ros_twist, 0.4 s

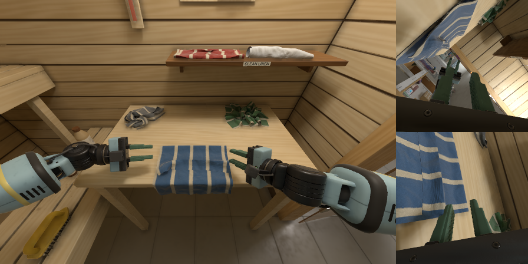R 507 -128 883, 72 53 -45, 54 0 84, 27. L 525 177 888, 21 -96 -16, 61 0 79, 27. Base. Head 0 42. Camera 215 0 1263, 74 0 -67, 0 -100 0

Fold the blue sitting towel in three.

right_twist: {linear: {x: -0.022, y: -0.017, z: 0.010}, angular: {x: 0.00, y: -0.01, z: 0.02}}
right_gripper: {position: 0.027}
left_twist: {linear: {x: -0.006, y: 0.032, z: 0.009}, angular: {x: 0.00, y: 0.00, z: -0.02}}
left_gripper: {position: 0.027}
cmd_vel: {linear: {x: 0.000, y: 0.000}, angular: {z: 0.000}}
head: {pan: 0.00, tilt: 0.00}
